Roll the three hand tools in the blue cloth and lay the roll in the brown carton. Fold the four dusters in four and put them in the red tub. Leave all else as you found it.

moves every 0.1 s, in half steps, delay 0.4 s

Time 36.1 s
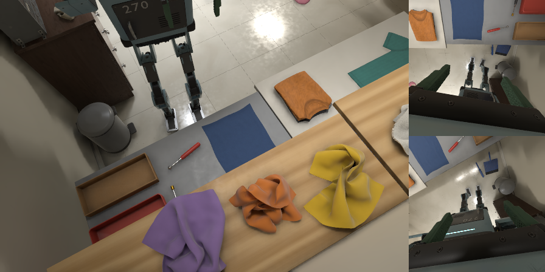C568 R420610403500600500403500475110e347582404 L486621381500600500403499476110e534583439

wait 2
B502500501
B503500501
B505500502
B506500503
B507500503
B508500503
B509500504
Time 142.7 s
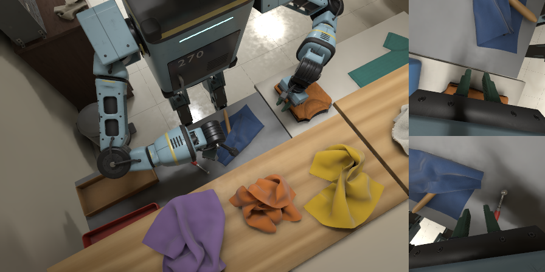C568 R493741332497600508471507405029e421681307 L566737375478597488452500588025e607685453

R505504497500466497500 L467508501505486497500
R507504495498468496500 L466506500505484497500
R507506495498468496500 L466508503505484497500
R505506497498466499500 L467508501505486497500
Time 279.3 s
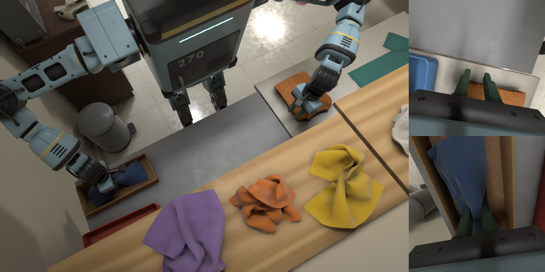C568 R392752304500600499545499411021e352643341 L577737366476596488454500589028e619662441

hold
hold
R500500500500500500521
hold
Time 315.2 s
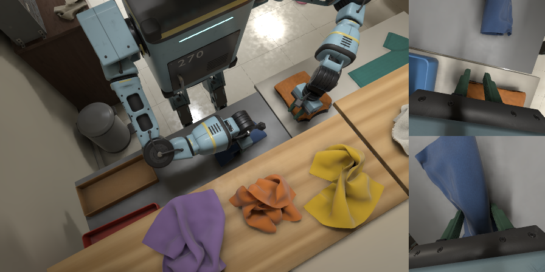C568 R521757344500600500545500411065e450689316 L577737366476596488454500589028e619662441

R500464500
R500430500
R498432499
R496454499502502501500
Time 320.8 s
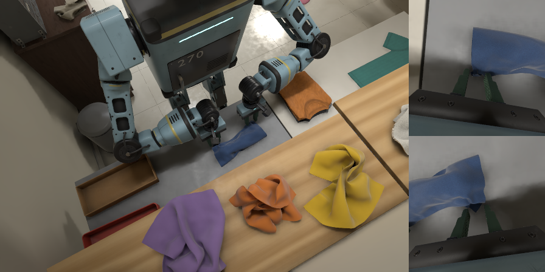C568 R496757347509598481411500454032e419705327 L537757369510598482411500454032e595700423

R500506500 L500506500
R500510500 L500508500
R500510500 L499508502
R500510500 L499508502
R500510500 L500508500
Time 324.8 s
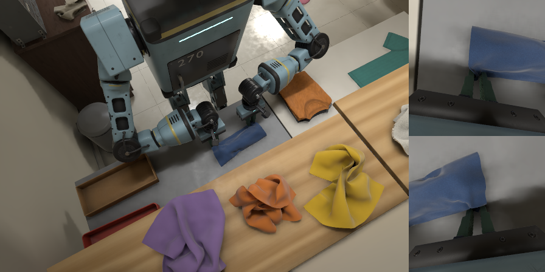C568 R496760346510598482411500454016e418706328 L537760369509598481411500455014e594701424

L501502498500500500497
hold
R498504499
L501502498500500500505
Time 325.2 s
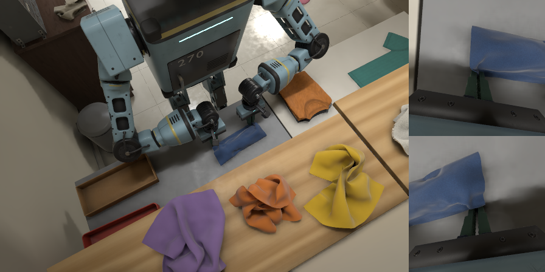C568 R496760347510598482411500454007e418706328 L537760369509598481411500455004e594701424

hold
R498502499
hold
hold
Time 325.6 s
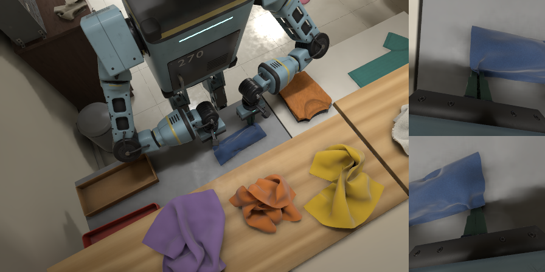C568 R496760347510598482411501454000e418706328 L537760369509598482411500455003e594701424

hold
R498504499
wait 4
R500502500
hold
hold
R498504499
hold
hold
R498502499
hold
hold
hold
R500504500
hold
hold
hold
R500502500
hold
hold
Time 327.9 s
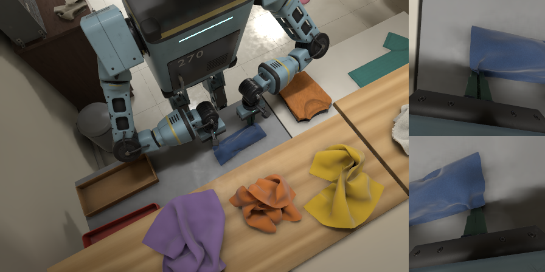C568 R496760347510598482411500454000e418706328 L537760369509598482411500455003e594701424

hold
hold
hold
R500504500
hold
hold
R500502500
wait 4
R500504500
hold
hold
R500502500
hold
hold
R500494500500500500534
R500486500
R501480498
R500480500
R500482500
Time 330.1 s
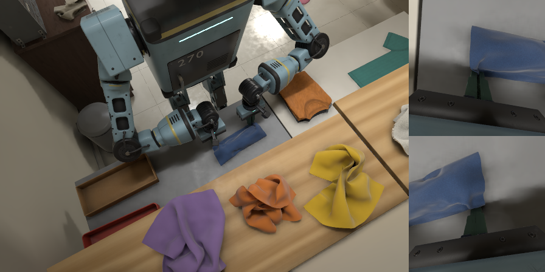C568 R496760347510598482411500454001e418706328 L537760369509598482411500455003e594701424

R500482500
R500482500500502503500
R500482500
R500488500500500500500
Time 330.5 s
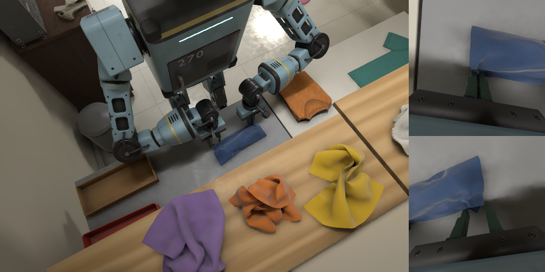C568 R496756347510598482411500454034e419706327 L537760369509598482411500455003e594701424

hold
hold
hold
R503510500507500504495
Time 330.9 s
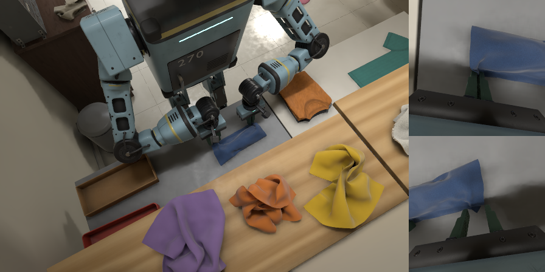C568 R496752347509598482411500455034e420705327 L537760369509598482411500455003e594701424

R503518500515500507500
R502518501516500509500
R500518500516500509500
R502518501516500509500
R502516501515500507500
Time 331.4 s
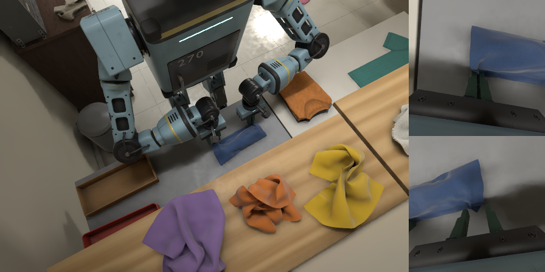C568 R496753347508598484411500455030e420705327 L537760369509598482411500455003e594701424

R502510501
hold
R500500500502500501500
hold
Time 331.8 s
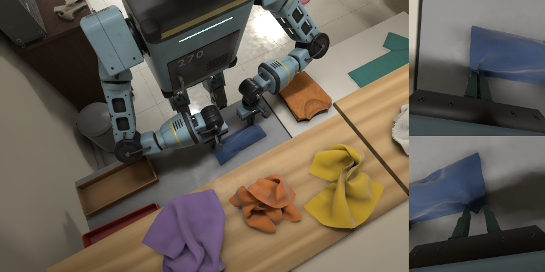C568 R496757347501600496411500455029e421705327 L537760369509598482411500455003e594701424

hold
R500502500
R500504500
R500508500
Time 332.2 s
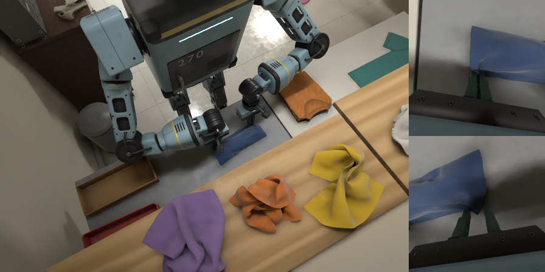C568 R496758347500600500411500455029e422706327 L537760369509598482411500455003e594701424

R500508500
R500508500
R500500500 L500500500
hold
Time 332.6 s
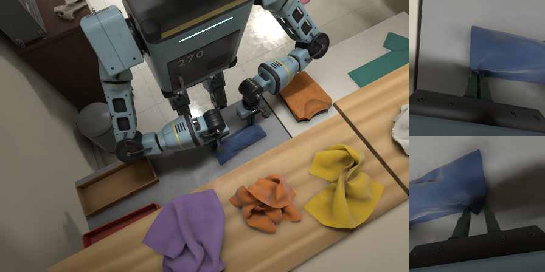C568 R496758347499600500411500455029e422706327 L537760369509598482411500455003e594701424

hold
hold
hold
hold
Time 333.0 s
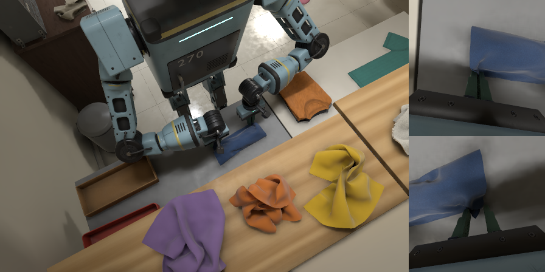C568 R496760347499600500411500455029e421706327 L537760369509598482411500455003e594701424

hold
R500502500
R500504500
R500506500
hold
R499504502
R499506502
hold
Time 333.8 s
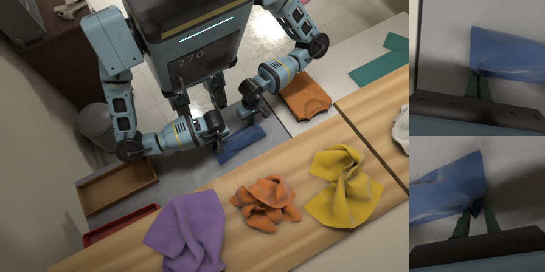C568 R496760347499600500411500455029e421706327 L537760369509598482411500455003e594701424

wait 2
R500504500500500500496
hold
R497506500499500502496
hold
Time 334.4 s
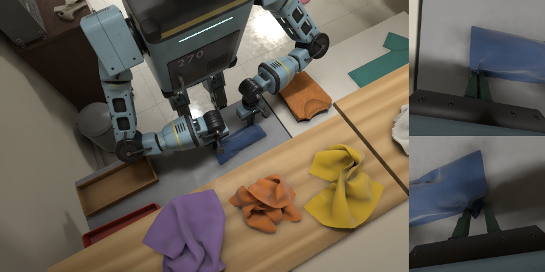C568 R496760347500600500411500455029e421706327 L537760369509598482411500455003e594701424

R497504500502500501496
hold
R497506497499500502496 L500500500500500500505
hold
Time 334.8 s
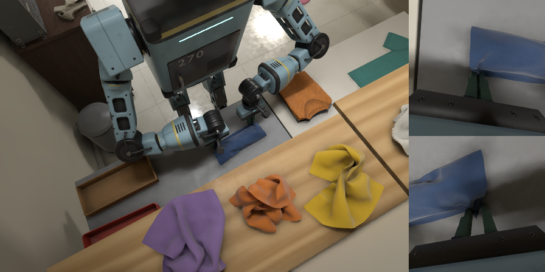C568 R496760347500600500411500455021e421706328 L537760369509598481411500455003e594701424

R496504499500502503496
hold
R497506497500500503497
hold
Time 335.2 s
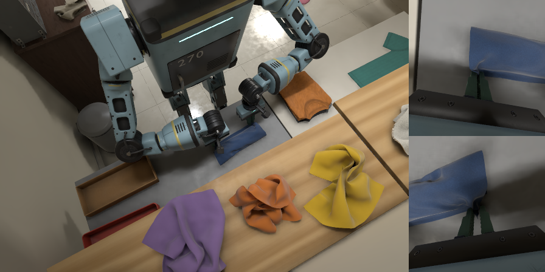C568 R497760347501600500411501454014e421706328 L537760368509598481411499455003e594701424

R496506499499500502497
hold
R494504498
hold
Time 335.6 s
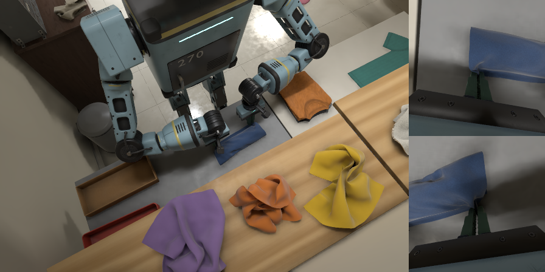C568 R497760347500600501411500455006e421706328 L537760368509598481411499455003e594701424

R495506496
R497506497500500503505 L503500500
hold
hold
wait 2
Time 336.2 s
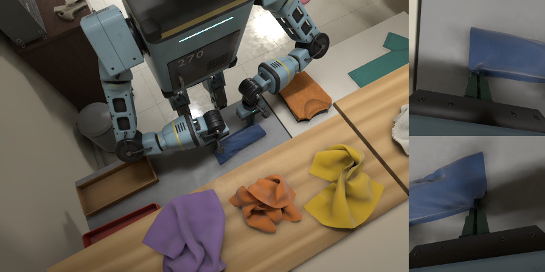C568 R497760347500600500411501454003e421706328 L537760368509598481411499455003e594701424

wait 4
R497496497497502500500 L500492500
R500488497496502499500 L497484497
R503484497494500498500 L497480495
R504482498494500498500 L498480493
R503482500494500498500 L500480494
R503480497494500498500 L500482494
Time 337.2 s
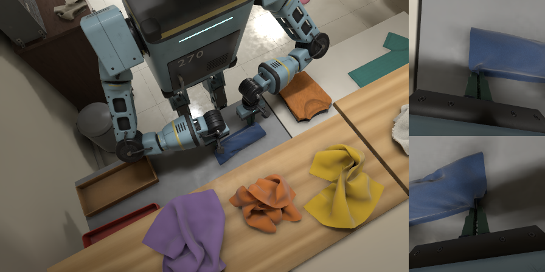C568 R497760347500600500411500455004e421706328 L537760368509598481411499455003e594701424

R502482494496500499500 L501482496
R504482493496500499500 L502482494
R506482492 L505482491
R505482491498500499500 L505482488
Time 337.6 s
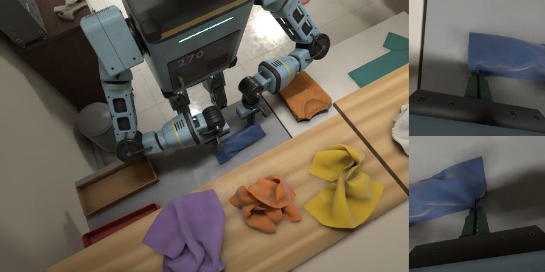C568 R497756347502600496411500455004e422706327 L536755367509598481411500455003e594701422

R503482490497500497500 L505484488
R505484488496500499500 L505484488
R507484488496500499500 L506484490
R507486488496500499500 L507486488
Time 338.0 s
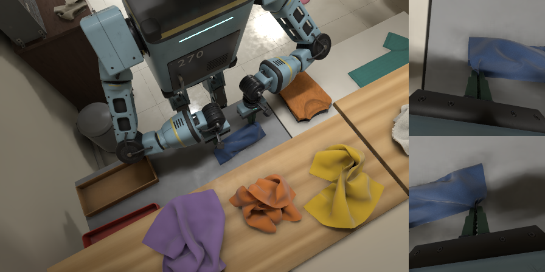C568 R498752345503600492411499455004e423705326 L537751366509598481411500455003e595700421

R506486487497500497500 L509488486
R506488487497500497500 L506488487
R506488487 L506488487
R507488488496500499500 L507490488
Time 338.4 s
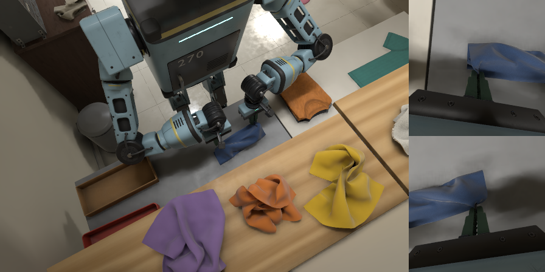C568 R499748343504599490411499455004e424704325 L538748364509598481411499455003e595699419

R509490486 L509490486
R507490485497500497500 L507490485e504488485
R509490484497500497500 L507490482
R509490484496500499500 L509490484
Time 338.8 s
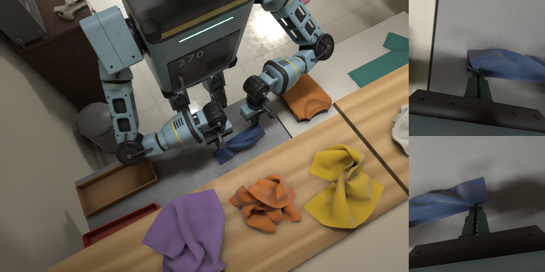C568 R501745340506599488411500455004e425703323 L539744360509598481411500455003e596697417

R509492484496500499500 L509490484
R510492482497500497500 L509492484
R510492482497500497500e505488488 L510494482
R507492482496500499500 L510494482
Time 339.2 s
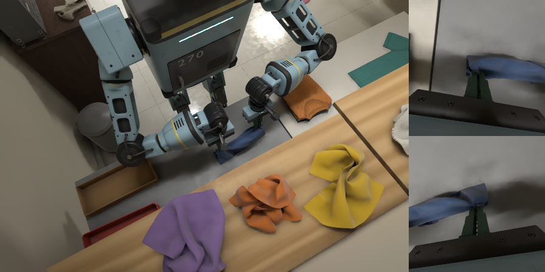C568 R502743337507599485411500455004e425701322 L541742358509598481411500455003e597695415

R503496490 L505496488
hold
hold
hold
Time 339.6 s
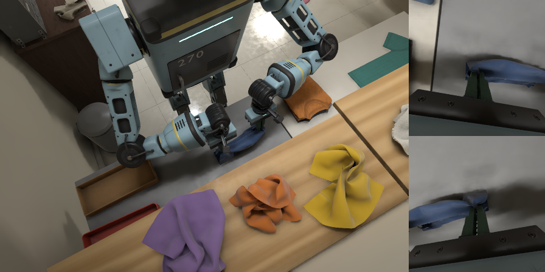C568 R505741333509598482411500455004e427700320 L543740353509598482411499455003e597694413

hold
hold
R505500488498500499500 L506500490498500499500
R511500478497500497500 L512502479497500497500
R513502472497500497500 L515502473497500497500
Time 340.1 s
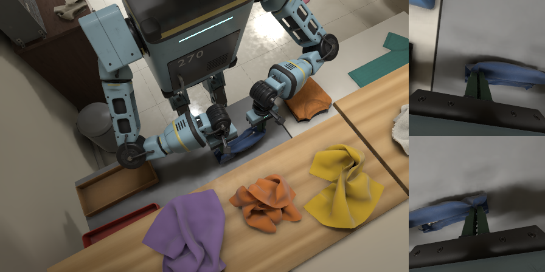C568 R505740332509598481411499455004e427699320 L544740352509598481411499455003e597694412

R513502472495500496500 L515502473494500498500
R512502473494500498500 L512502473494500498500
R511502475494500498500 L513502475
R511502475 L513502475497500497500
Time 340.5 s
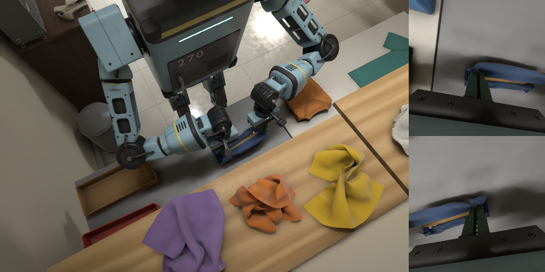C568 R506740328510597480411499455004e427698319 L545740349510598480411500455003e597693411

R510502472496500499500 L513504475494500498500
R512504473494500498500 L512504476494500498500
R512504476 L514504478495500496500
R511506478497500497500 L512506476
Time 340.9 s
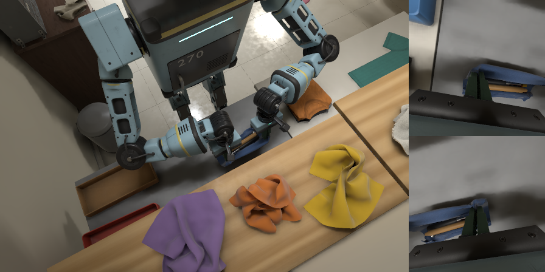C568 R509741323512596476411500455004e428697318 L548740343511597477411500455003e597693410

R512508476495500496500 L512508476496500499500
R511510478494500498500 L511510478496500499500
R511510478496500499500 L511512478496500499500
R511512478497500497500 L511514478497500497500e499496492
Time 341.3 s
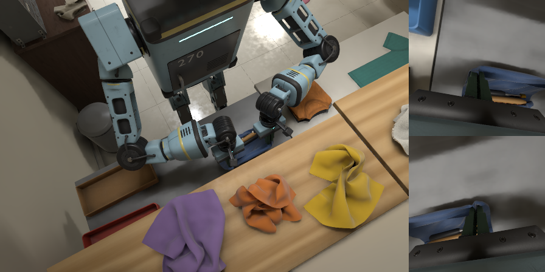C568 R512742317513596473411499455004e429697317 L551741338513596474411500455003e597692409

R511514478497500497500 L511514478495498496500
R511516478496500499500 L512514479
R511516478496500499500e507496495 L511516481496500499500
R511516478496500499500 L511516478
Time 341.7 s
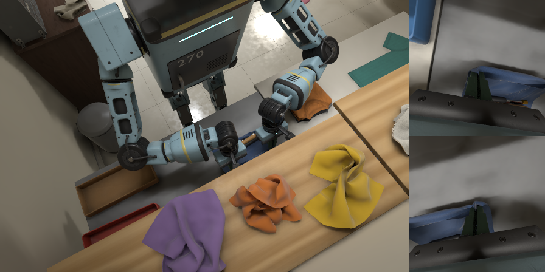C568 R514744313514595471411499455004e430696317 L553743333514595471411500455003e596693408

R511516478497500497500 L510516479496500499500
R510516479497500497500 L510514479
R508516481 L511518481498500499500
R508516481 L511518481
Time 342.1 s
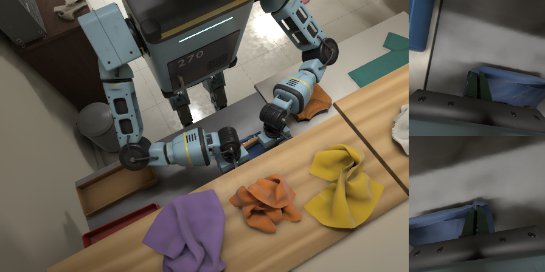C568 R517748307515593468411499455004e431696317 L556747328516594468411500455003e596693406

R508516481 L510516482
R508516481 L510516482
R508518481 L510518482
R510518482 L510518482
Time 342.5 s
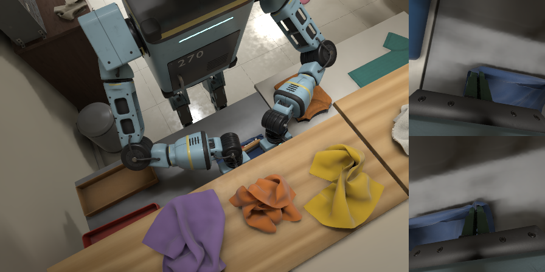C568 R519751303516593466411499455004e432696317 L558751323517593467411500455003e594693405

R509516484 L509518484
R505510488 L506510490
hold
L500500500
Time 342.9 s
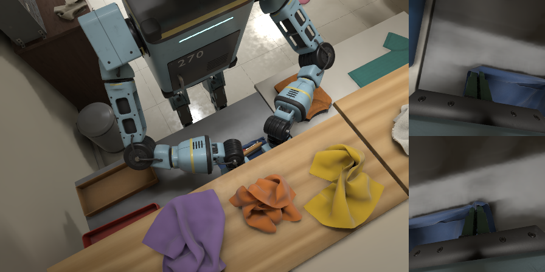C568 R521755298516593466411500455004e434696318 L560755319517593467411500455003e592694403

hold
hold
hold
hold
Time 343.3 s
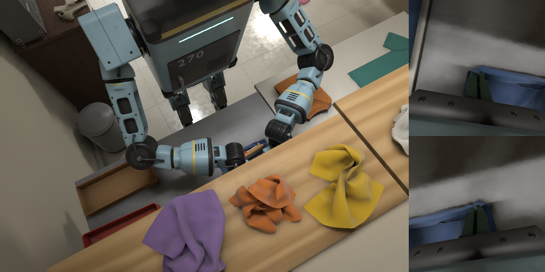C568 R522757297517593466411500455004e436697318 L561757317517593467411500455003e591694402

hold
hold
hold
hold
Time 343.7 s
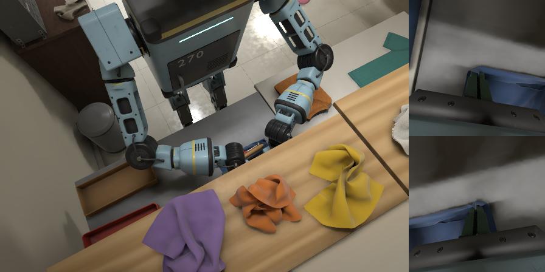C568 R522757297516593466411500455004e436697318 L561757317517593467411500455003e591695402

hold
hold
hold
hold
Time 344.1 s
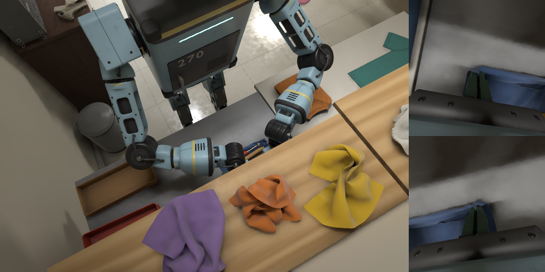C568 R522757297516593466411500455004e436697318 L561757317517593467411500455003e591695402

hold
hold
hold
hold
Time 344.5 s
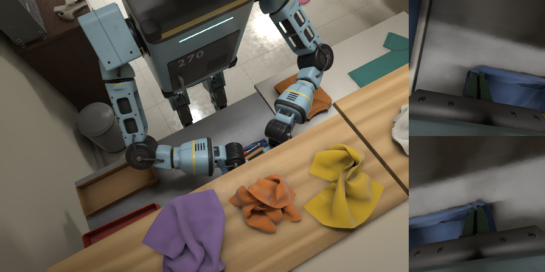C568 R522757297516593466411500455004e436697318 L561757317517593467411500455003e591695402

hold
hold
L500508500
L500514500
